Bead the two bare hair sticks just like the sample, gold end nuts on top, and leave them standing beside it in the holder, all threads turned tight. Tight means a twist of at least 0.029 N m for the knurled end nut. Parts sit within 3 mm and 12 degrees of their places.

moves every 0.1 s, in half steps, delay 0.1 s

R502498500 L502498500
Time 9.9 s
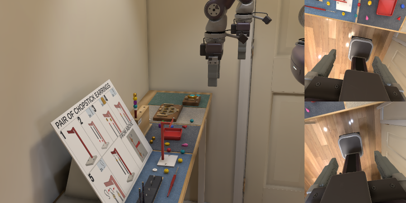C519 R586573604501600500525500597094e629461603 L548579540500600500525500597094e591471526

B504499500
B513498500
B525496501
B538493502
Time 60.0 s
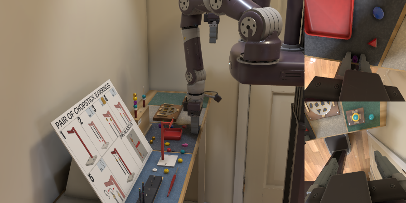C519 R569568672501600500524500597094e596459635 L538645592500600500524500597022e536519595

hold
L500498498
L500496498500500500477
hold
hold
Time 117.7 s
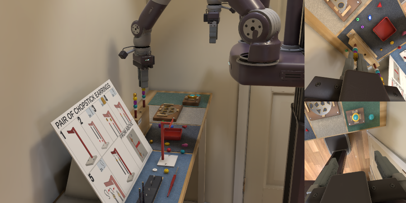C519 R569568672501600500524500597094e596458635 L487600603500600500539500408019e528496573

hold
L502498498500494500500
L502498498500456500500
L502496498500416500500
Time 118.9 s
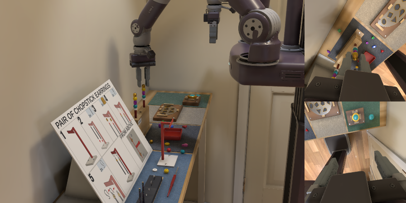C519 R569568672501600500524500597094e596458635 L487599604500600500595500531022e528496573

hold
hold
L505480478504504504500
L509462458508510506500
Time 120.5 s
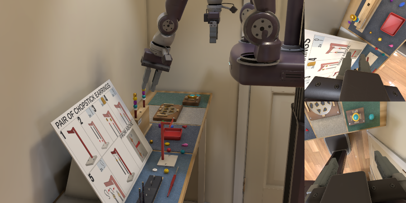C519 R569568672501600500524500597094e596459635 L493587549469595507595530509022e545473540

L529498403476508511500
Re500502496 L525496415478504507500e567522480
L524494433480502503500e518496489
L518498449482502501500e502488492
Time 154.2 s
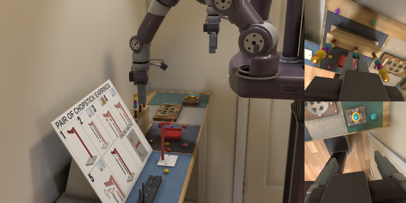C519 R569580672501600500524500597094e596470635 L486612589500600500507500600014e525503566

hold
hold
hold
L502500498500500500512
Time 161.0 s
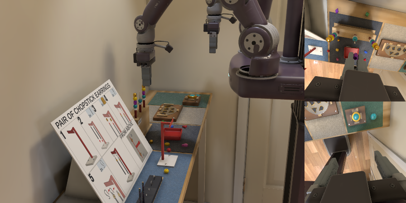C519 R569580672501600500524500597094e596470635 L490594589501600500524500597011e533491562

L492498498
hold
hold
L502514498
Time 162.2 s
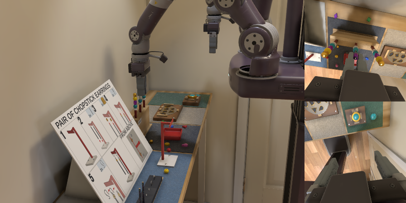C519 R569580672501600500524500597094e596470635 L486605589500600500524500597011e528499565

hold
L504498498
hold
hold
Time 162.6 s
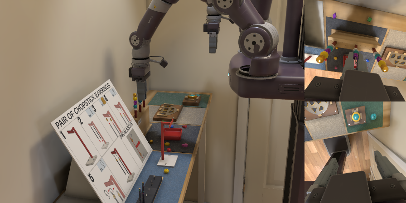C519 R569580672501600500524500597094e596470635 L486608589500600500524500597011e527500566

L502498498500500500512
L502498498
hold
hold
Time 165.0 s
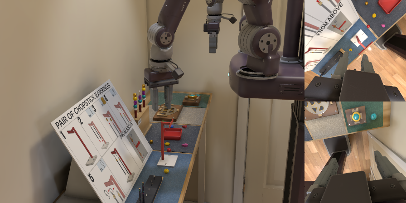C519 R569580672501600500524500597094e596470635 L504596521500599511595497532034e542482525

L508560452500538502500
L509574464500538502500
Re500502500 L507584474500538502500e449558464
L505592482502536502500e447570466
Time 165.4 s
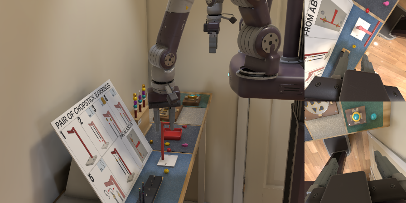C519 R569580672501600500524500597094e596470635 L506611511502599512600498504034e535491517

Re500498500 L506596490502536502500e453578472
L506586494500532504500e463570481
L504564496500524504500e473554485
Re498498500 L504534498500512502500
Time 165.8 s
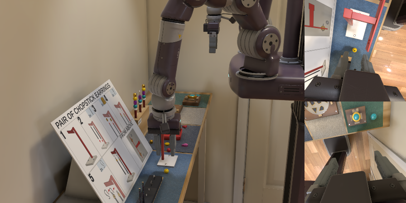C519 R569580671501600500524500597094e596470635 L506630509504599514598499479034e524506510

L502510500
hold
hold
hold
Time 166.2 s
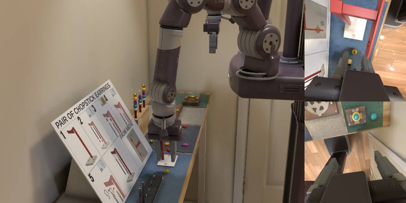C519 R569580671501600500524500597094e596470635 L506633509504599514597500476034e522510509

hold
hold
L500498502
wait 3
L504520504500500500491
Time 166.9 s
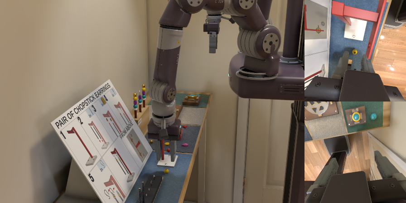C519 R569580672501600500524500597094e596470635 L506632509504599513597500476034e522510509

L504542508
L504544506
L504536504500502502500
L502526502
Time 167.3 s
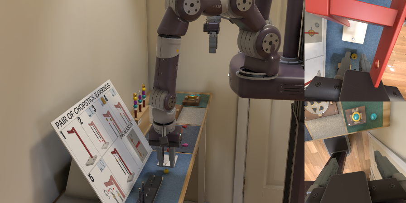C519 R569580672501600500524500597094e596470635 L506640510504599514597499476025e520516509

L502518502
L502512500
L502508500
hold
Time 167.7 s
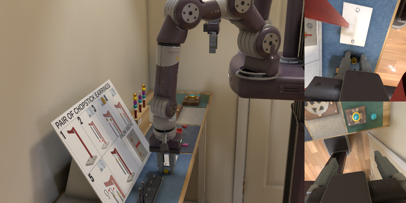C519 R569580672501600500524500597094e596470635 L507645511503599514597500475025e519521509

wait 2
L500500500
L500498500500498500475
hold
L500498502500500500500
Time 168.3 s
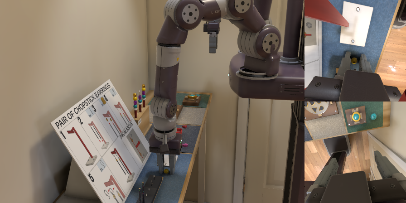C519 R569580672501600500524500597094e596470635 L506645510503599513597500475021e519521509

hold
L502492500
L502466496
L500436494
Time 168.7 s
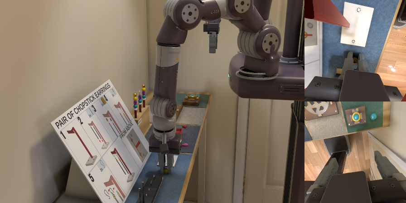C519 R569580672501600500524500597094e596470635 L506644511503599513597500475014e519520509

L500412494
L500398496
L500392500
L500394504
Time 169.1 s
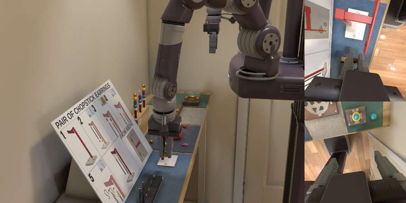C519 R569580671501600500524500597094e596470635 L506627509502599513597501476014e525505511

L502400512
L505408526502498498500
L506432544502484498500
L506456564502472498500
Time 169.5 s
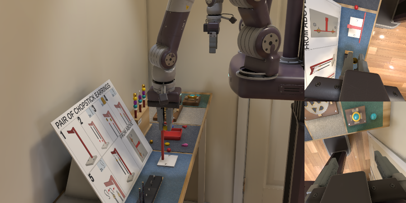C519 R569580671501600500524500597094e596470635 L506605512502599513597501476014e536488517

L509476580502464500500
L509486592502462500500
L507490596502462500500
L505492596502464500500
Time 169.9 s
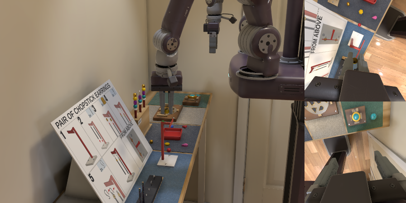C519 R569580672501600500524500597094e596470635 L508599526500599513600500498014e541482527

L497492596502464500500
L487492597502462500500
L479492591504462502500
L473492585504464502500
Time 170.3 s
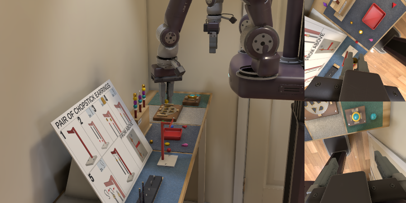C519 R569580672501600500524500597094e596470635 L507598549496599512596500529014e542481538

L465492583502462500500
L461492579502462500500
L453492578502464502500
L447494578502464502500
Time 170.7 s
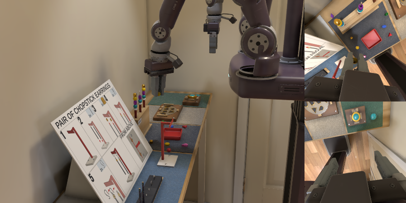C519 R569580672501600500524500597094e596470635 L500597567493599510584500555014e540482548

L445494578502462500500
L443494576504462502500
L450494564502468502500
L462494549502476502500
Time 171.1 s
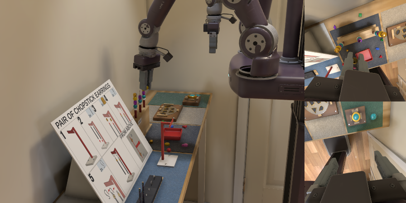C519 R569580672501600500524500597094e596470635 L488595583490599508566500576014e535487558

L477496529502486502500
hold
hold
hold
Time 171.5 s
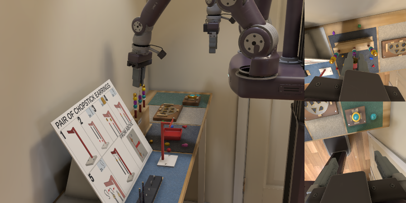C519 R569580672501600500524500597094e596470635 L482595590489599507556500583014e532491562

hold
hold
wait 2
L502508496
L502518494
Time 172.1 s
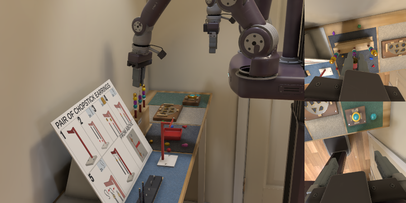C519 R569580672501600500524500597094e596470635 L482595590488599508556500583014e532491562

L502522496
L504520498
L504526498
L502528500
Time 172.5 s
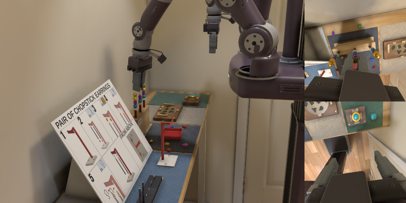C519 R569580672501600500524500597094e596470635 L482599590489599508556500583014e530493562

L502518500
hold
L502498498
hold
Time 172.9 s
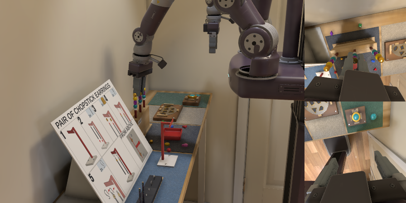C519 R569580672501600500524500597094e596470635 L482604590489599508556500583014e529495563

hold
L502498498500500500512
L502498498
hold
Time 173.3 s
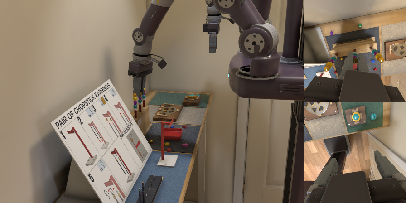C519 R569580672501600500524500597094e596470635 L483604590488599508556500583018e529495563

hold
L502494498
L506472498
L516448493500498500500
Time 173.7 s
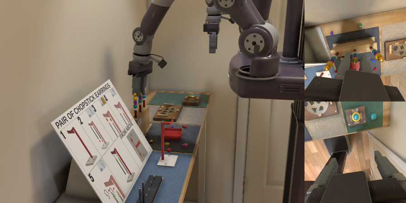C519 R569580672501600500524500597094e596470635 L483603590489599507556500583026e529495563

L543444480500492496500
L565456468498488494508
L562498454496486494500
L548540446496484492500
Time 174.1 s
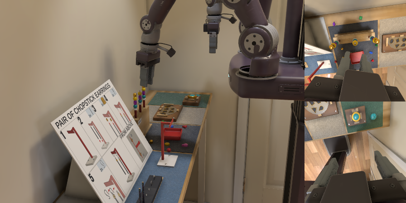C519 R569580672501600500524500597094e596470635 L492593585490599506551500586035e537486559

L528568449498482490500
L512582456498482492500
L503586458496484494500
L499586460496486494500
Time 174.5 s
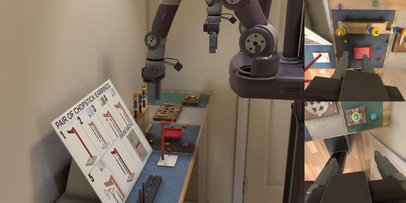C519 R569580672501600500524500597094e596470635 L497609575495600503539499592034e533491558

L499588462498488494500
L499584464498488496500
L497570470498490498500
L499552478498492500500
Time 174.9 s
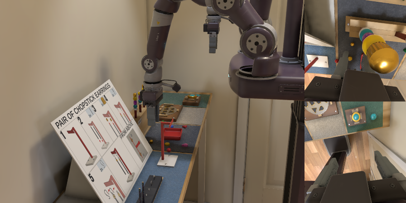C519 R569580672501600500524500597094e596470635 L496628567500600501530499595034e521505558

L500528486
hold
L502498500500500500500
hold
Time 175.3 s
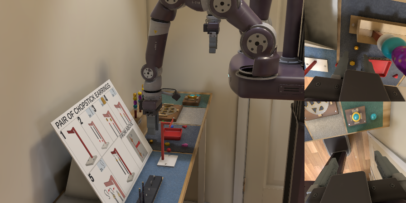C519 R569580672501600500524500597094e596470635 L496633565500600500528500596034e517511557

hold
L500520500500500500487
L500540500
L502544500
